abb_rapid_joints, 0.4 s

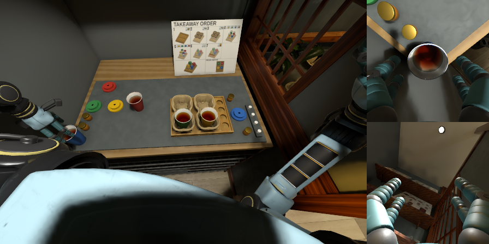R joints 7 -9 17 131 140 -52 -45, 369 -227 1410, 10 33 94, 4 -94 33, 85, tips 18 -50 131, 19 50 131, -19 50 131, -19 -50 131. L joints 36 128 -80 111 112 -48 43, 195 584 981, 0 0 -100, -42 -91 0, 87, tips 19 52 131, 19 -52 131, -19 -52 131, -19 52 132. Torso joints 788. Base. Head 17 60. Camera 115 21 1471, 48 15 -87, 29 -96 0
T_ROB_R: MoveAbsJ [7.4,-8.6,17.0,130.8,140.0,-52.2,-45.4], vmax, fine, tool0;
T_ROB_R: g_MoveTo 84.7;
T_ROB_R: Set_thumb [18.5,-50.4,130.9];
T_ROB_R: Set_index [18.6,50.4,131.2];
T_ROB_R: Set_middle [-18.6,50.4,131.2];
T_ROB_R: Set_ring [-18.6,-50.5,131.4];
T_ROB_L: MoveAbsJ [35.5,127.7,-79.6,110.8,111.9,-48.0,43.0], vmax, fine, tool0;
T_ROB_L: g_MoveTo 87.1;
T_ROB_L: Set_thumb [19.1,51.8,131.3];
T_ROB_L: Set_index [18.6,-51.5,131.5];
T_ROB_L: Set_middle [-18.6,-51.8,131.4];
T_ROB_L: Set_ring [-18.6,52.0,131.6];
Set_torso [788.0];
Set_base [0.0,0.0,0.0];
Set_head [17.1,60.0];

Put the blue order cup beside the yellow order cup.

T_ROB_R: MoveAbsJ [7.4,-8.6,17.1,130.8,140.0,-52.2,-45.4], vmax, fine, tool0;
T_ROB_R: g_MoveTo 84.9;
T_ROB_R: Set_index [18.6,50.7,131.1];
T_ROB_R: Set_middle [-18.6,50.2,131.2];
T_ROB_R: Set_ring [-18.6,-50.2,131.4];
T_ROB_L: MoveAbsJ [33.8,122.1,-83.1,108.4,108.9,-42.4,45.1], vmax, fine, tool0;
T_ROB_L: g_MoveTo 87.6;
T_ROB_L: Set_thumb [19.1,52.5,131.2];
T_ROB_L: Set_index [18.6,-51.7,131.5];
T_ROB_L: Set_middle [-18.6,-52.0,131.3];
T_ROB_L: Set_ring [-18.6,52.3,131.5];
